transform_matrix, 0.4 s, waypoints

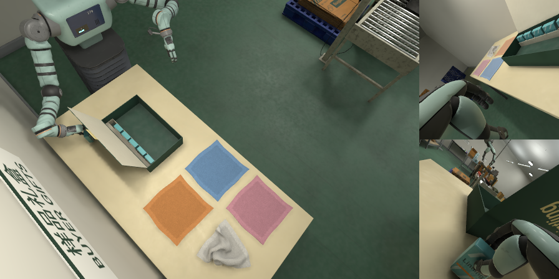R 509 -357 69, 2 24 -97, 45 87 22, 23, tips 13 21 105, 18 56 105, 3 56 106. L 496 243 202, 17 -4 -99, -95 25 -17, 43, tips 13 -11 104, 18 -67 105, 3 -67 105. Base. Camera 1297 -317 1257, -25 33 -91, 68 73 7
right matrix: -0.894 0.447 0.024 0.509 0.439 0.866 0.238 -0.357 0.085 0.224 -0.971 0.069; gripper: 0.023; thumb: 0.013 0.021 0.105; index: 0.018 0.056 0.105; middle: 0.003 0.056 0.106
left matrix: -0.253 -0.953 0.167 0.496 -0.967 0.250 -0.041 0.243 -0.003 -0.172 -0.985 0.202; gripper: 0.043; thumb: 0.013 -0.011 0.104; index: 0.018 -0.067 0.105; middle: 0.003 -0.067 0.105
base: 0.000 0.000 0.000

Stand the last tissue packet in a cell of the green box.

right matrix: -0.894 0.447 0.024 0.509 0.439 0.866 0.239 -0.357 0.086 0.224 -0.971 0.069; gripper: 0.005; thumb: 0.013 0.030 0.102; index: 0.018 0.051 0.104; middle: 0.003 0.052 0.104
left matrix: -0.253 -0.953 0.166 0.496 -0.967 0.250 -0.041 0.243 -0.002 -0.171 -0.985 0.202; middle: 0.003 -0.068 0.106
